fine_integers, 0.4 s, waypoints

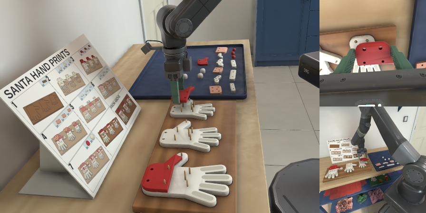R 634 -33 74, 0 0 -100, -43 -90 0, 72. Base. Camera 837 841 497, -14 -88 -46, -97 21 -10
63361,-3252,7410,30627,-6908,-49,7158,0,0,0

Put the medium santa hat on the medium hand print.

68528,7744,7969,30712,-6651,50,6811,-1,-26,0
